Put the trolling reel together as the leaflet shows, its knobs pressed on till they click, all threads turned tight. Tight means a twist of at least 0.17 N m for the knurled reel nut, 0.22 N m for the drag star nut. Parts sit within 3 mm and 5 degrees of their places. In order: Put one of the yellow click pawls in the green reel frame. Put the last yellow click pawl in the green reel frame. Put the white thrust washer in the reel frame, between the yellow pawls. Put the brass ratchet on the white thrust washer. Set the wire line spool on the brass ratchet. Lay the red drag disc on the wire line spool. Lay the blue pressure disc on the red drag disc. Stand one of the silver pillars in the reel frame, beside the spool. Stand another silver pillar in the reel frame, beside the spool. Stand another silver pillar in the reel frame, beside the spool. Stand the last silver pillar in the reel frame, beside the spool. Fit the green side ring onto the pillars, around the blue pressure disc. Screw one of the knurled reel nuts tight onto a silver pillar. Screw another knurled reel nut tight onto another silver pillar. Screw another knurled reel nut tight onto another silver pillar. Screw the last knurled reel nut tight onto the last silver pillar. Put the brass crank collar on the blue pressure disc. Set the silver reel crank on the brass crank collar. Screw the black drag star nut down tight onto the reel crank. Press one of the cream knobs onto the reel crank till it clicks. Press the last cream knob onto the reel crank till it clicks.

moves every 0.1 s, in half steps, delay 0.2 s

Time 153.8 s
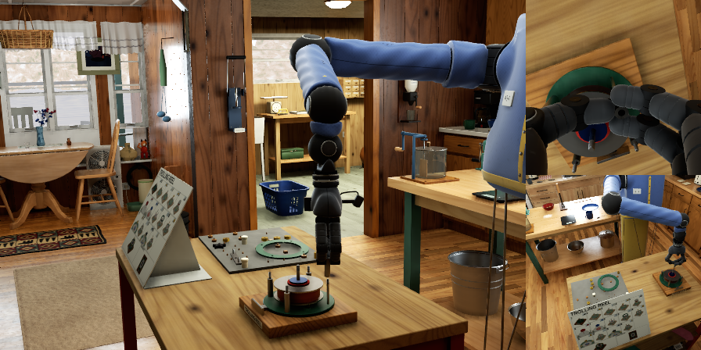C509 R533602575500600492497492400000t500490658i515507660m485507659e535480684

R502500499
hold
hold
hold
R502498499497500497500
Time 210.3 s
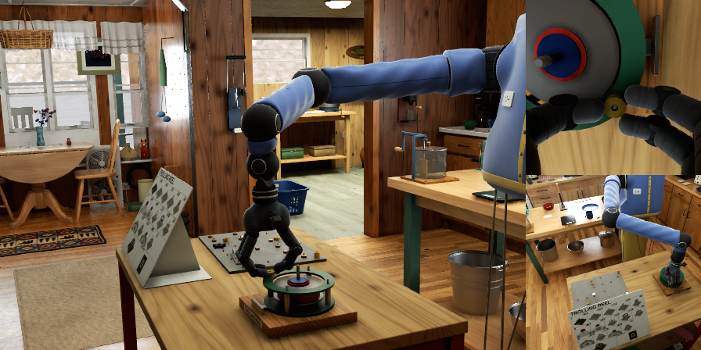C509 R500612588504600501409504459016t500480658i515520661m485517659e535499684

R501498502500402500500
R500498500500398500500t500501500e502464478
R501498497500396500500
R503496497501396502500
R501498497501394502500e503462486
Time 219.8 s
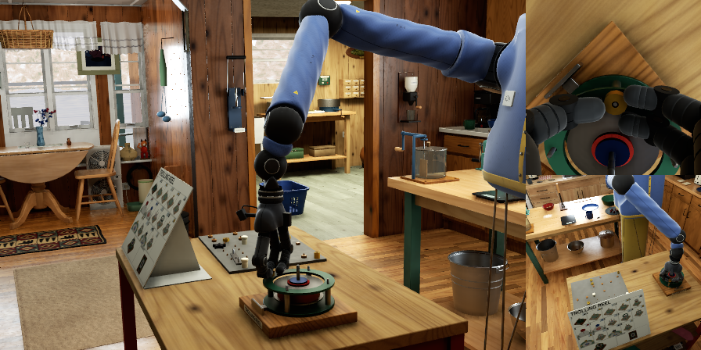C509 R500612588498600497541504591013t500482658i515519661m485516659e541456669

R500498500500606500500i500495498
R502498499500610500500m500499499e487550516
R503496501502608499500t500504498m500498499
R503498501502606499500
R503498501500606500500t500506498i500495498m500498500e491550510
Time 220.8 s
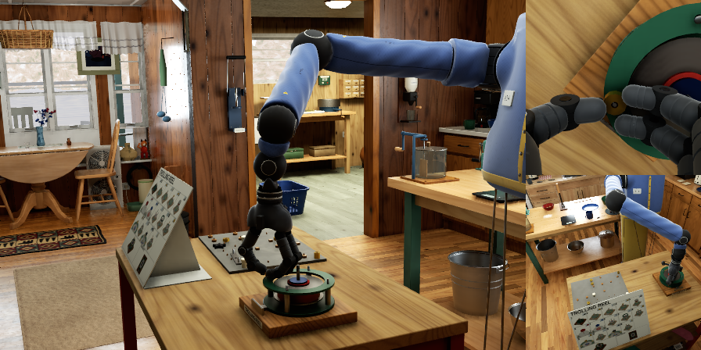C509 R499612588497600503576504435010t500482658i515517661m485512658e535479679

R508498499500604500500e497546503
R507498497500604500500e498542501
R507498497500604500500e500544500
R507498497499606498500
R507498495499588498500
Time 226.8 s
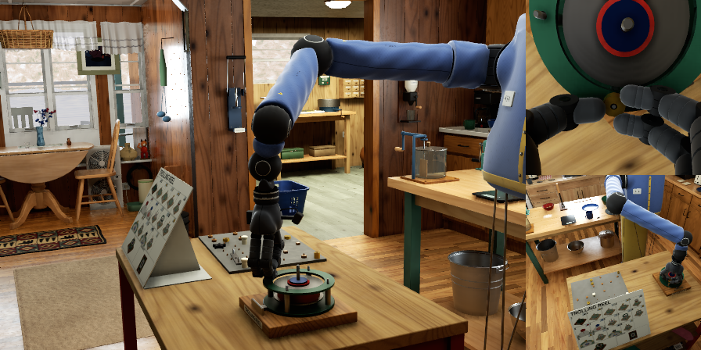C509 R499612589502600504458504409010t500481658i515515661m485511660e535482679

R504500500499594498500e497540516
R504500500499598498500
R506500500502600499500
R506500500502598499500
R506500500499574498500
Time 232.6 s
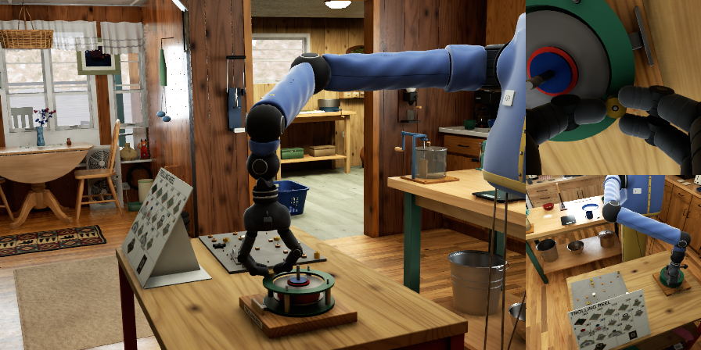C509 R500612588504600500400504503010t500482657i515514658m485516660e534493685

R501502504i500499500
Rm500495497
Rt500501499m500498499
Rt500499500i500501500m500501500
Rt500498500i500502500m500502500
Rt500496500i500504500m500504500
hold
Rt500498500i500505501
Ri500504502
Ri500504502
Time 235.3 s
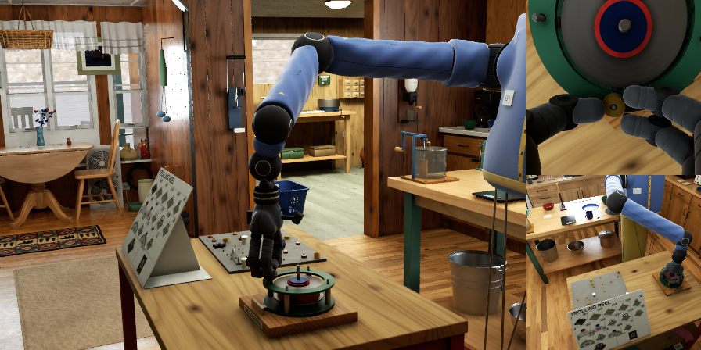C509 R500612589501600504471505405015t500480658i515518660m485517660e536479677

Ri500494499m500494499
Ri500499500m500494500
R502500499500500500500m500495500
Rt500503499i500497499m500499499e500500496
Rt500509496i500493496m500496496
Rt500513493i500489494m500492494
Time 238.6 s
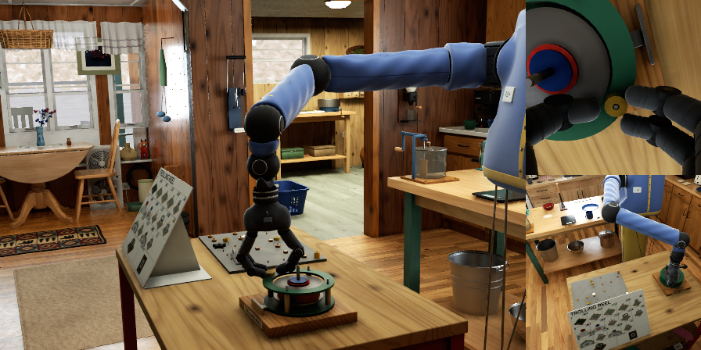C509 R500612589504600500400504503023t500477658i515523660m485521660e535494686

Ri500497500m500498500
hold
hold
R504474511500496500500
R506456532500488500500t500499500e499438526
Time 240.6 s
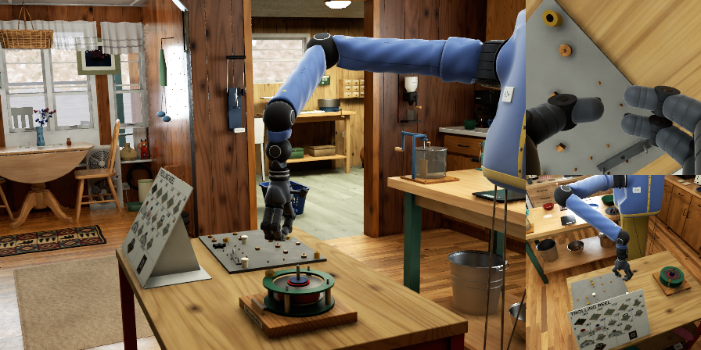C509 R510614680500600502462502407017t500479658i515519660m485519660e555473761

R514506629503450501500e561492584
R514508629503450501500e561496578
R515510627503450501500e566508580
R514508625503450501500e576542589
R514510618504454500500e580568590
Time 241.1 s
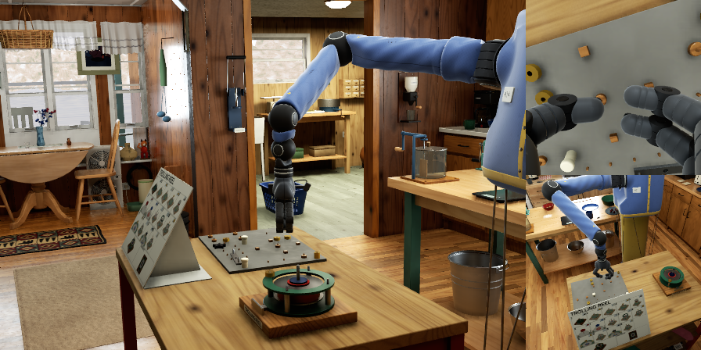C509 R514618715499600503508503400017t500479658i515519660m485519660e572472783

R511516594504466500500e562568564
R507520559503478501500e540550539
R503512525e516530515
R501502504502496499500
hold
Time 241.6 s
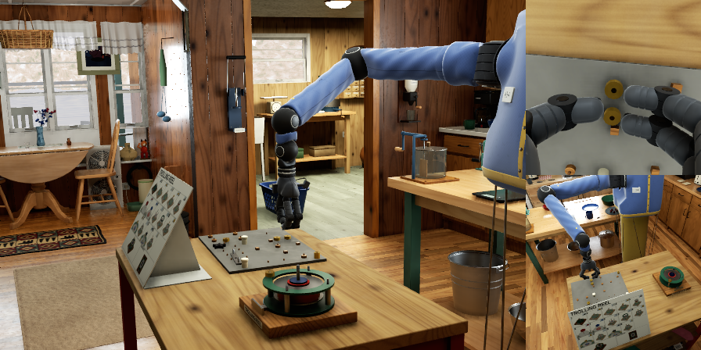C509 R516622736498600503535504406017t500479658i515519660m485519660e587485799

hold
hold
hold
R506514500e500518500
R508532499
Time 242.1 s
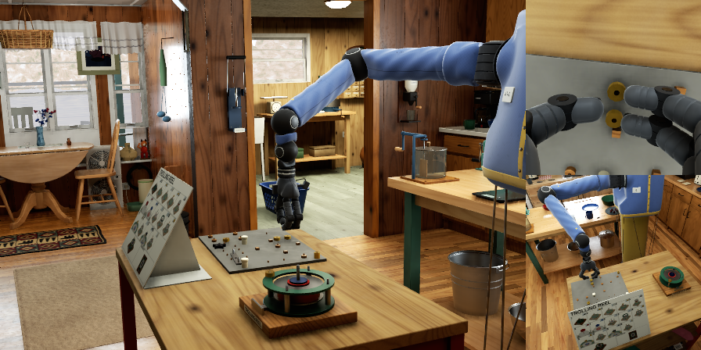C509 R516623736499600504536504407017t500479658i515519660m485519660e587485798

R506540498
R499532498
R502520499
R504504499
R503496497
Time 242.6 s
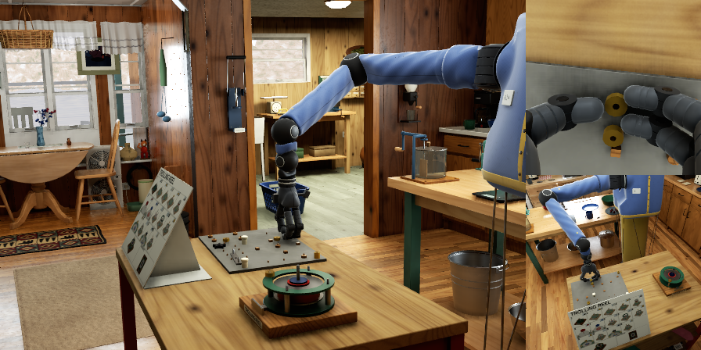C509 R516631736499600504536504407017t500479658i515519660m485519660e585490797

Rt500505500i500496500m500496500
Ri500495500m500495500
Rt500505500i500495500m500495500
Rt500500499i500500499m500500499
Rt500501498i500499498m500499498
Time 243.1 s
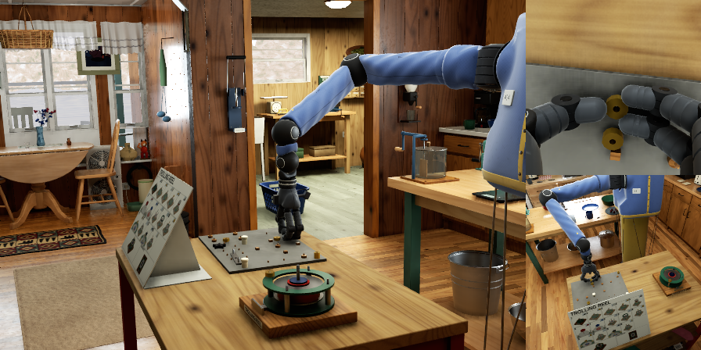C509 R517631736499600504536504407011t500482659i515516661m485516661e585490798

Rt500502498i500498498
Rm500498499
hold
Ri500498500
hold
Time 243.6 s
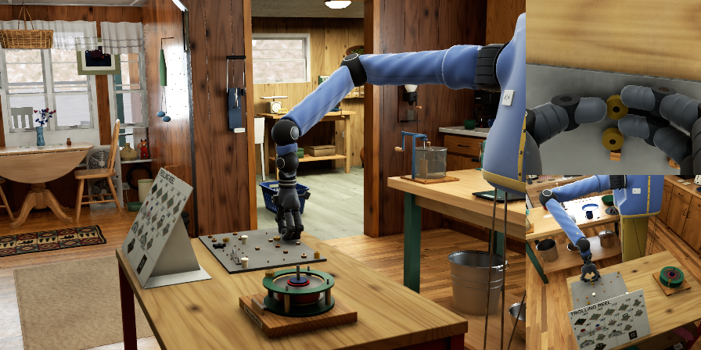C509 R517631736499600504536504407011t500482658i515516659m485516659e586490797

hold
Rt500503499
hold
R501494497
hold
hold
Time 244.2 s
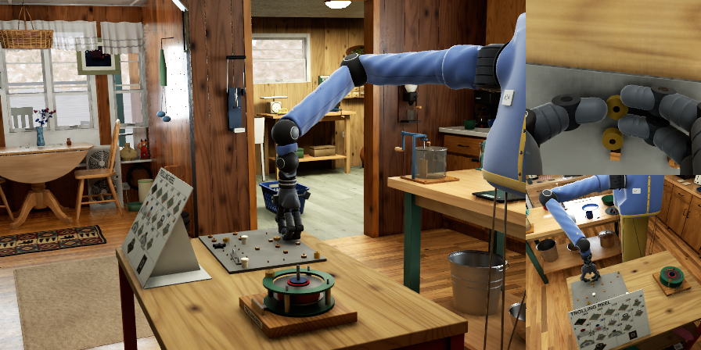C509 R516631736499600504536504407010t500483658i515516660m485516660e586490797

hold
R502488499
R503478497500498500500
R503470480500488500500
R501468457500472500500
R498470420501448497500e455482459
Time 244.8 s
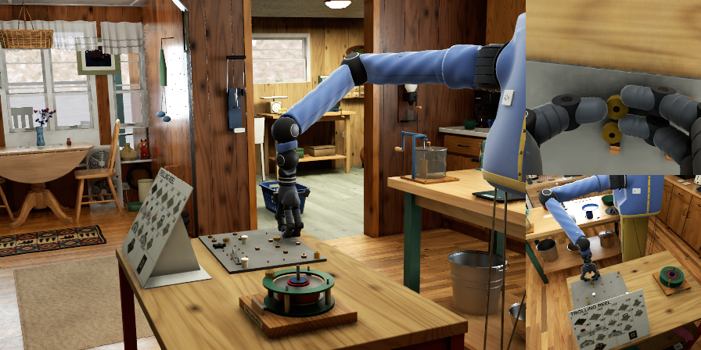C509 R516628735498600504539504408010t500483658i515516660m485516660e586489798

R498474390500428496500e435476439
R496476375500420496500e429478428
R498476375500418496500e432480427
R501476376501416497500e435480424
R499474377499416498500e434478416
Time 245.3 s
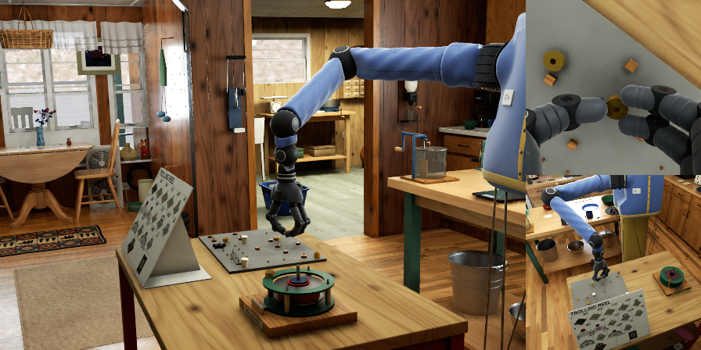C509 R515622708500600503585502448010t500483658i515516660m485516660e570483782

R499476377499418496500i500497499m500498500e438478414
R498476375499418496500e440478407
R499478377499416496500e446478407
R498474375497416497500e450478406
R499476377497418497500e454476400
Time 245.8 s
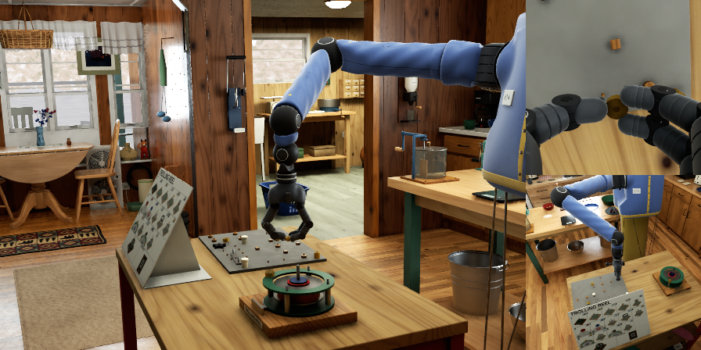C509 R514616675501600503597499523010t500483658i515515660m485516660e554475758

R499476377497418499500
R499476377497416499500
R499474377497416499500
R498476375497418499500e472476389
R498476375496418500500e477474387
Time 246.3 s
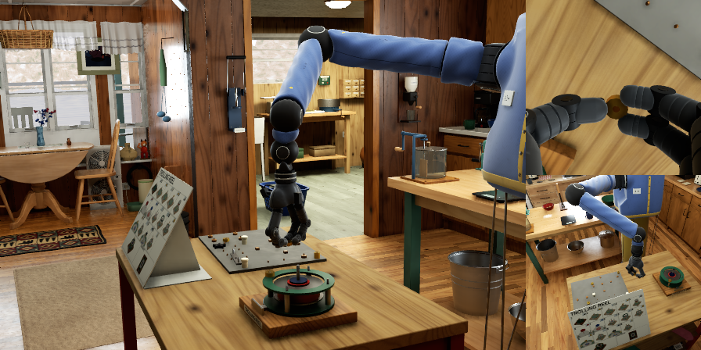C509 R513611643502600502554498584010t500483658i515515660m485516660e543468729

R498476375496416500500e483474385
R499476377496416500500e489474385
R499478377496416500500
R500476379496418500500
R499476377496418500500
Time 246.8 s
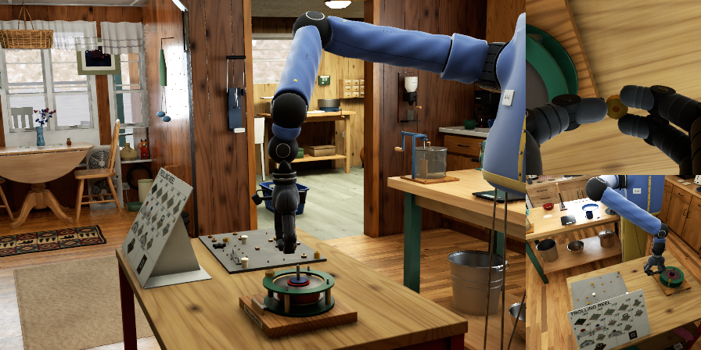C509 R511605610503600500479500598010t500483658i515515660m485516660e539460698

R499476377496416500500
R499476377496416500500
R498480379494420502500t500502499m500497499
R500496391494428502500
R500518415496442501500i500498499
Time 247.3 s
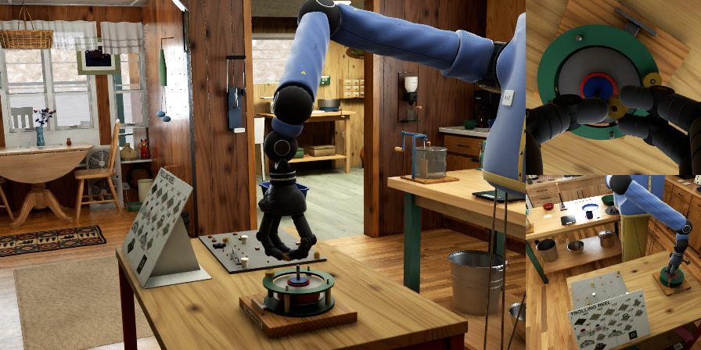C509 R510600577504600500418504556008t500484658i515514660m485515660e542454665

R500536449496464501500t500503499
R501544480498486501500
R502530499498498501500
R503510501
Rt500502499
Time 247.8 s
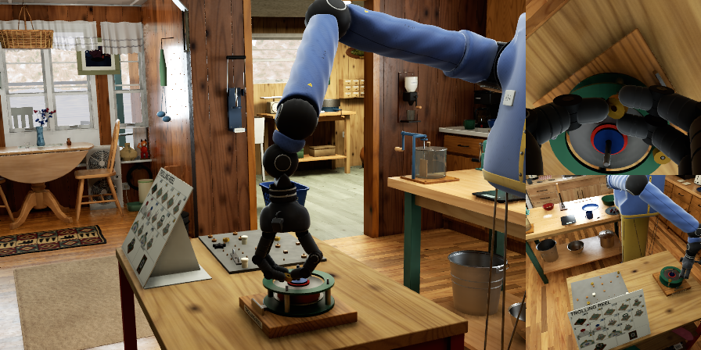C509 R510608565505600499405505530008t500484658i515514660m485514660e544459651

hold
hold
hold
hold
hold
R502498499
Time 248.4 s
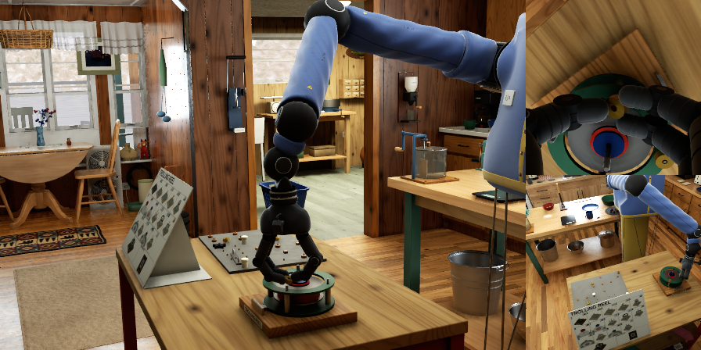C509 R510608565504600499405504530008t500484658i515514660m485514660e544459652

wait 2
R501498497498500494500
R501498497496500489500
R501500497
R502502499
R504502499
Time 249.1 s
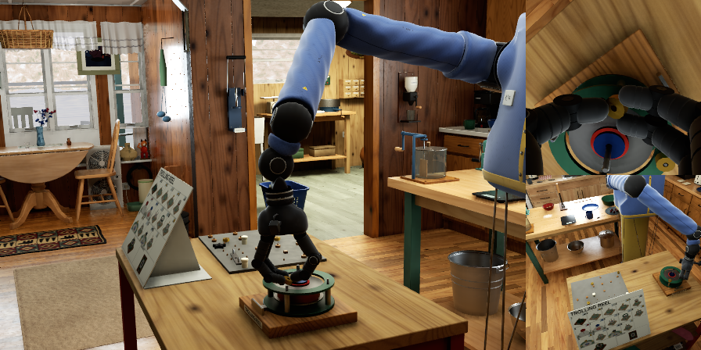C509 R510608565509600497405510530008t500484658i515514660m485514660e543461653

R504500499
R503500497
R502502499
R502504499
R502506499
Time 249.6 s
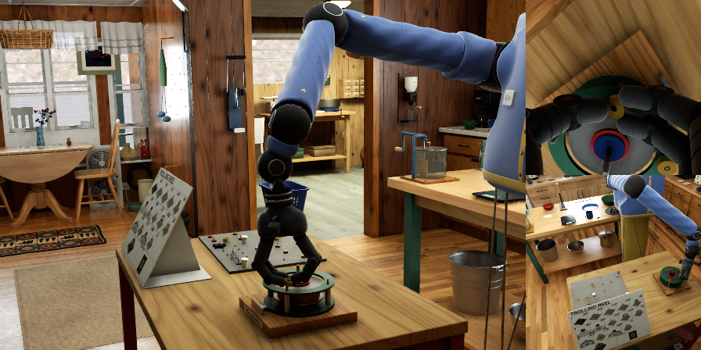C509 R510609565509600497405510530008t500484658i515514660m485514660e543462653

hold
hold
Rt500503498i500499500m500499500
hold
hold
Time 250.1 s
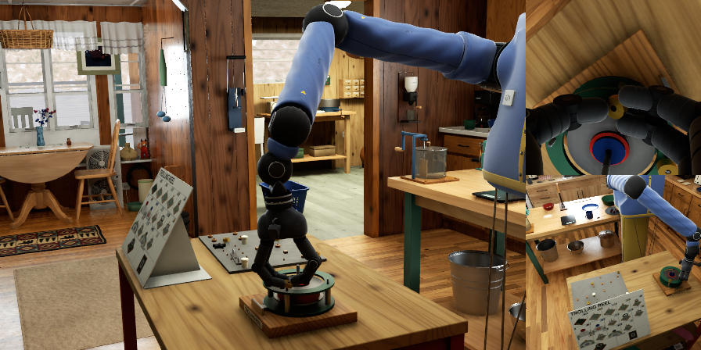C509 R510610564509600497405510530007t500484658i515514659m485514660e543463653

R502502499504510505500t500505497i500498499m500497499
R503506497506522511500i500497499
R503508497503546509500t500506496
R501506497501570504500t500506497
R497506497500592500500
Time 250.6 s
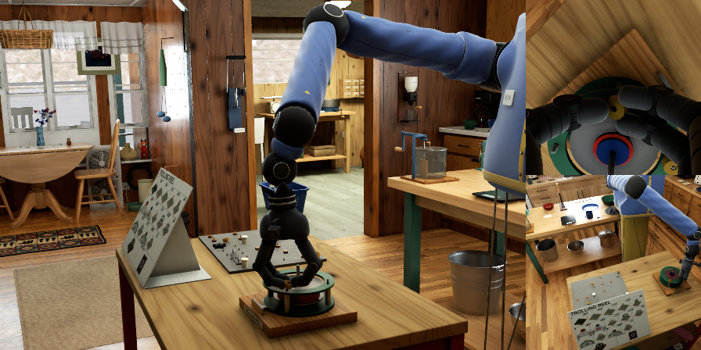C509 R510611564504600498411504546007t500484658i515513659m485514660e542464653

R497506497500604500500e484554525
R496506500500608500500
R496506500500608500500
R496506501502606499500
R496506501502606499500
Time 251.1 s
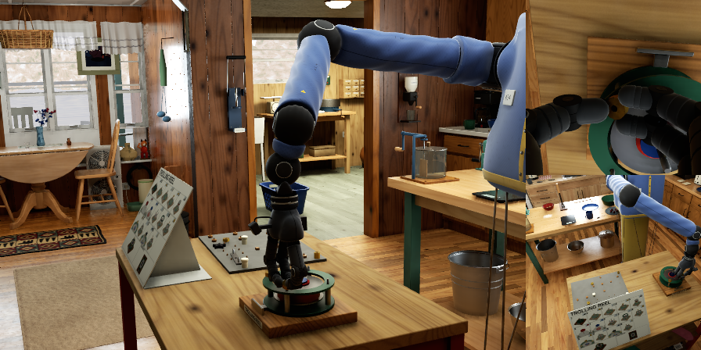C509 R509611563500600495482505598007t500484658i515514660m485513659e538475661

R496506501500606500500
R497506503500606500500e494548513
R497506503500606500500
R498506505502606499500
R498506505502606499500
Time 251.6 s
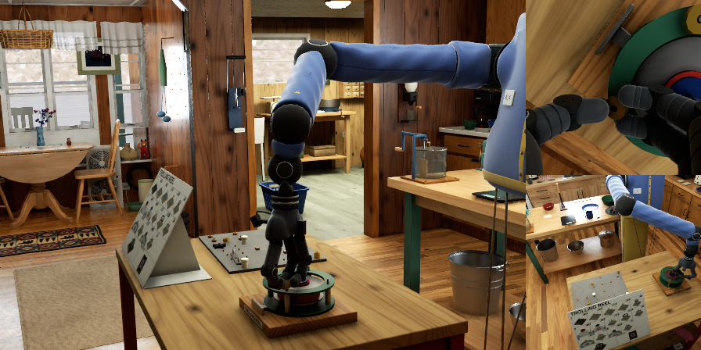C509 R508611564497600496570505571007t500484658i515514660m485514659e537487666

R500506504502606499500
R500506506502606499500e501540491
R500506506502606499500
R502506506502606499500
R502506506500606500500
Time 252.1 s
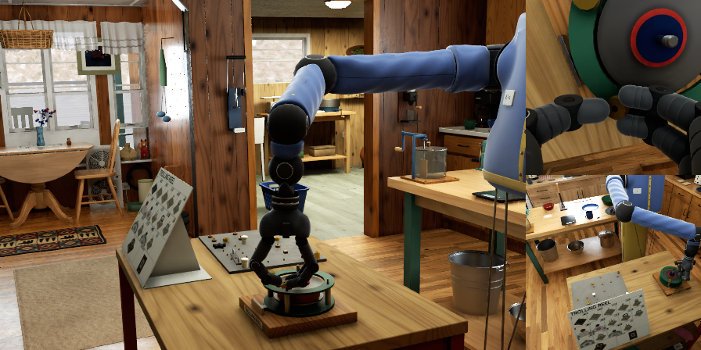C509 R507611565496600500598504483007t500485657i515514660m485515659e536496666

R504506505500604500500
R504506505502602499500e504532488
R503506503502602499500
R504506500502600499500e505518490
R504506500501598497500e504506492
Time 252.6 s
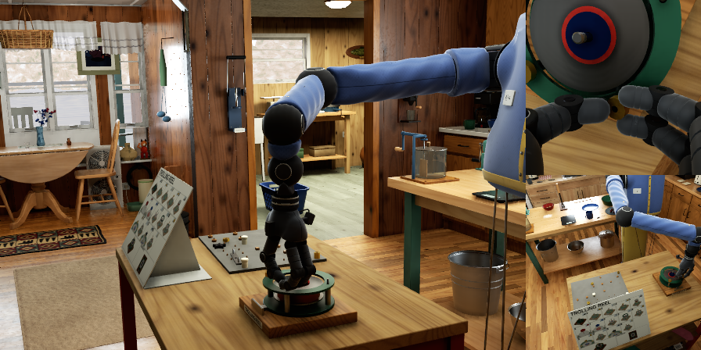C509 R508611566498600504544504410006t500485658i515514659m485515659e537505665

R504506500501598497500e503504490
R504504499502600499500e503506490
R504506499500602500500e500506494
R503506497500602500500e501512497
R501504497500602500500e501514502
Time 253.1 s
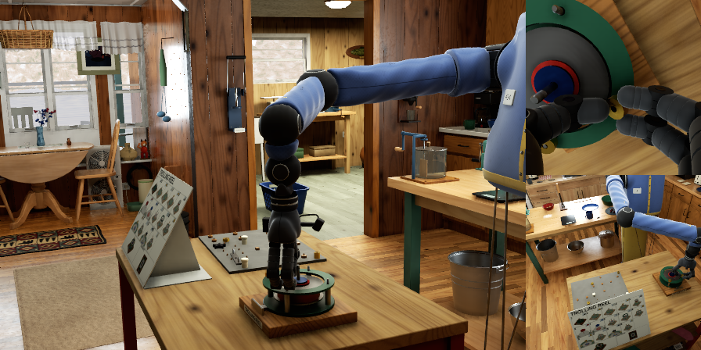C509 R510611566502600504457504410006t500484658i515513658m485514659e537505665

R500506496499602498500e500516500
R500506496499598498500t500505497i500500501m500499500e500516500
R499504498500566500500t500502499e499506498
Rt500500499i500501500m500501500e499494496
Rt500499500i500503500m500503500
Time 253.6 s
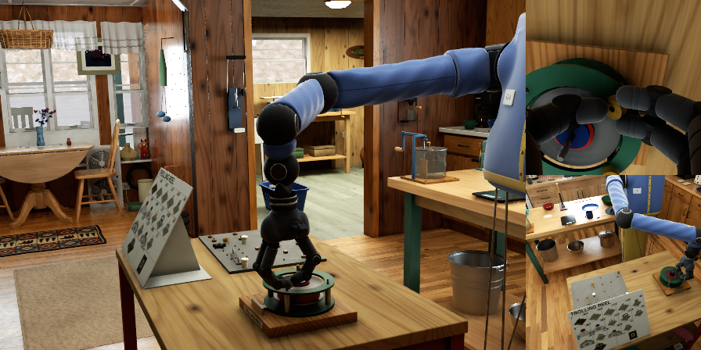C509 R510611565504600501405504470007t500483658i515512658m485513659e537506666

Rt500497500i500505500m500505500
hold
hold
Rt500499501i500502501
Ri500501501
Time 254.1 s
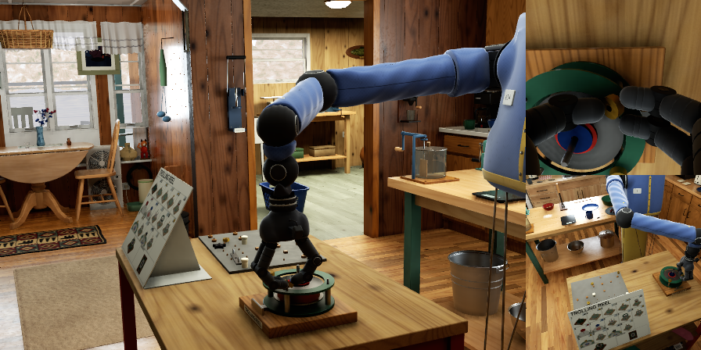C509 R510612566504600501404504472014t500480658i515516658m485517659e537505666

hold
hold
R504496499501500497500i500499500e501494485
R502496499502500493500e501484480
R501496497502500493500e502480476
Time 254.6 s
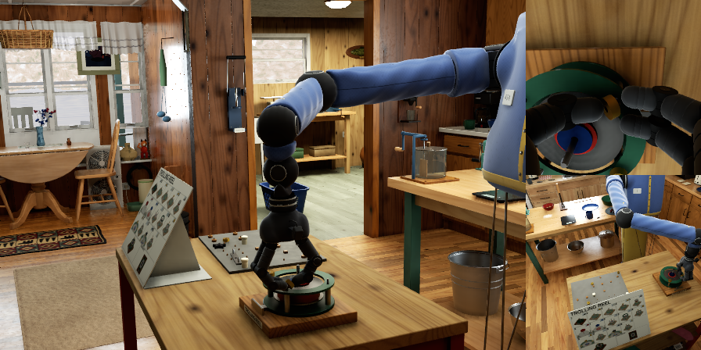C509 R510612565505600501404505472015t500479658i515517659m485518659e537505665

R501496497502500493500e502484478
R501494497502500493500t500501499e502486476
R500496500502500493500e502486478
R500494500502500495500e505480479
R500496500502500495500e504488477
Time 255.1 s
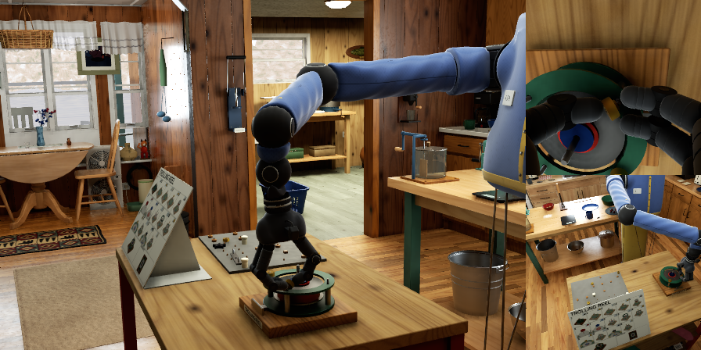C509 R510611565511599503405512472015t500479658i515516658m485518659e537499661

Rt500502499e505496483
hold
hold
hold
Rt500503500
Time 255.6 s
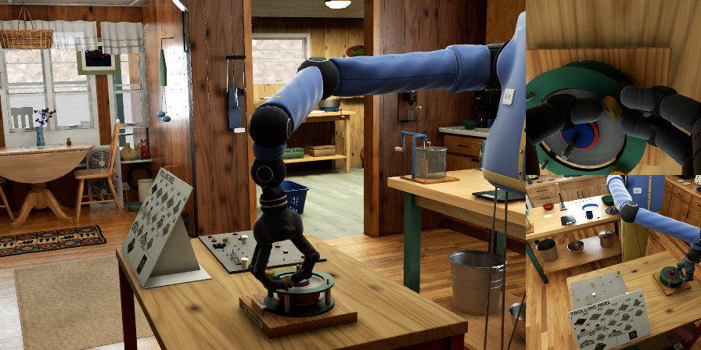C509 R510611566514599504405514472015t500479658i515516658m485518659e538497659

hold
Rt500503499
hold
R501498497
hold
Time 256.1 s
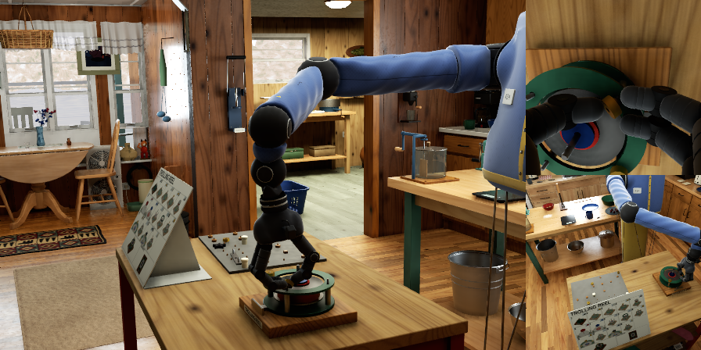C509 R510611566514599504405514472015t500479659i515516658m485518659e538497659

R501490497t500503498
R502482499e500482494
R502480499500498500500e501472491
R504488499500494500500t500500499e502478489
R503494497500492500500t500498501i500501501e503478484
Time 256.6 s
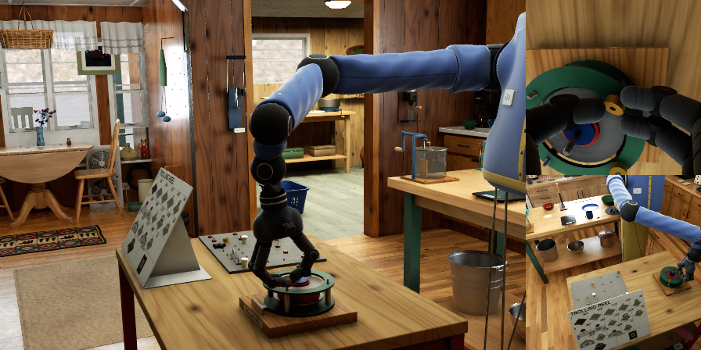C509 R509609566514599504405514472012t500482657i515516658m485518659e538493659

R504498499500492500500i500502501e503482486
R501494497498490501500m500501500e503474490
R503498497497484503500i500502501m500501501e505470485
R503496497497478503500e506460483
R505496496497472503500
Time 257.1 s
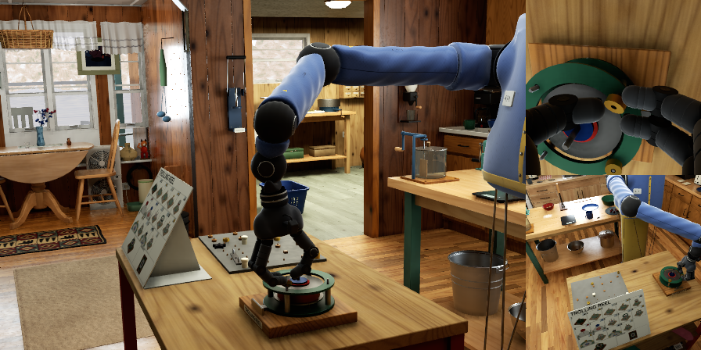C509 R509608565512599504408513462015t500480658i515517659m485518659e538485657

R503500497496468506500e505480490
R500496496496466506500
R501496497498464505500
R503498497498464505500
R502496495498468505500
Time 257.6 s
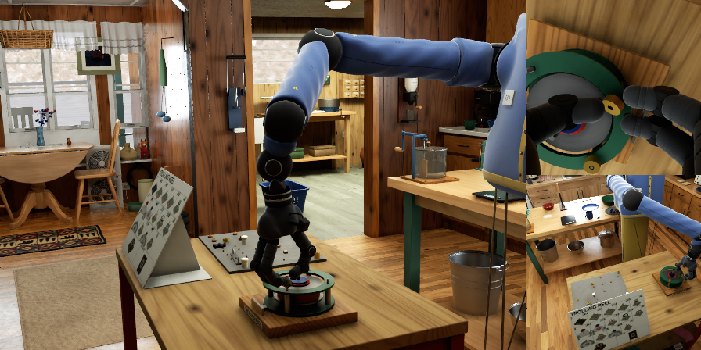C509 R509608565507600504423508437016t500480658i515518660m485519660e539477655

R503496497498472505500e500502496
R501496497499478503500
R502500499500486500500
R501498497501492502500
R502498493
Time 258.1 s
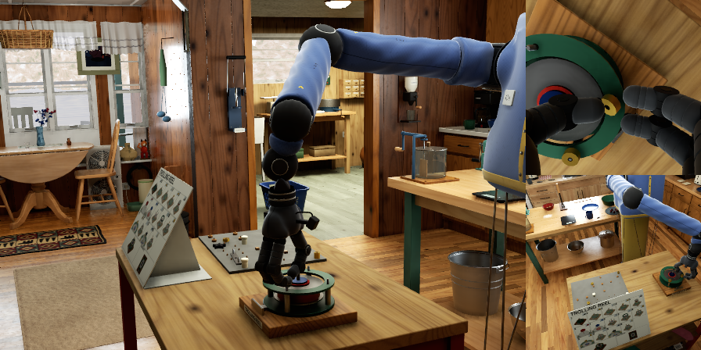C509 R509608564504600504439506421016t500480658i515518660m485519660e540476655

R500498494
R500498494
R498496494
R499496492
R499496492
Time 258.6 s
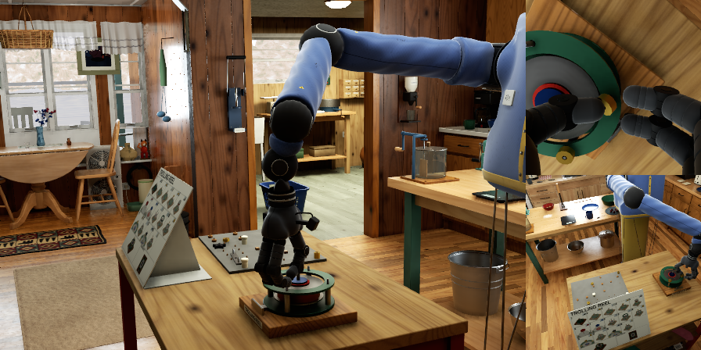C509 R508608563503600505441505420016t500480658i515518660m485519660e540476653

R499496492
R498496494
R500496494
R500498494
R497500493
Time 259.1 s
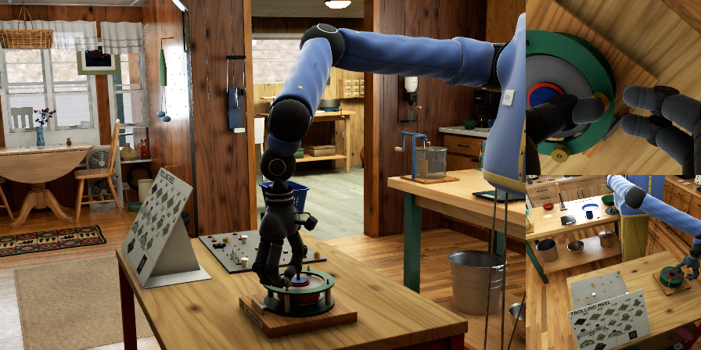C509 R507607562503600505440505420016t500480658i515518660m485519660e541476652

R498502494
R498502494
Rt500500501
hold
hold
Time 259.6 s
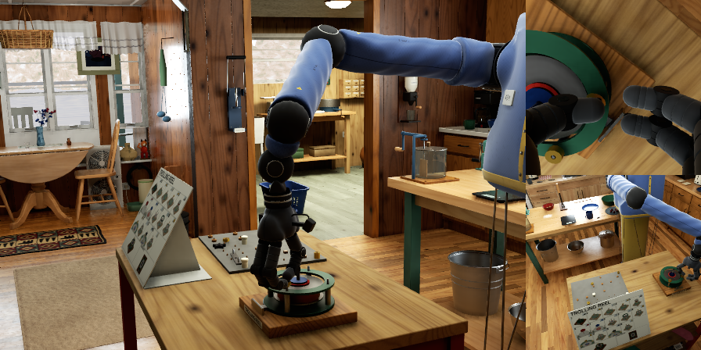C509 R506608560503600505441505420016t500480658i515518660m485519660e541477650

R503498497
hold
R505500496
R503502497
R504504499
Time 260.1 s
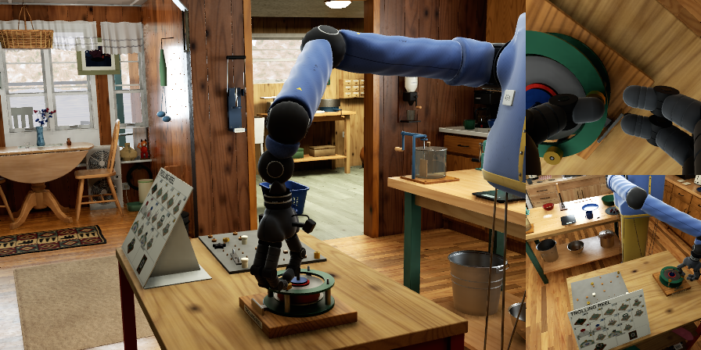C509 R506608560503600505440505420016t500480659i515518660m485519660e541477650

R502504499
hold
hold
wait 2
R502492499
R503486503
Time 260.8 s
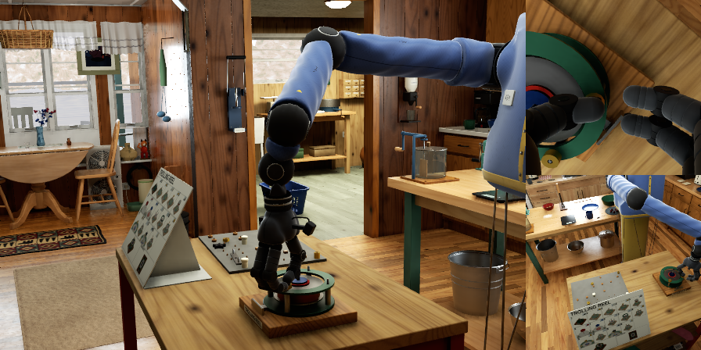C509 R506609560503600505440505420016t500480659i515518660m485519660e541478650

R508488510498500501500
R513492519
R517496522
R516498520
R511500513
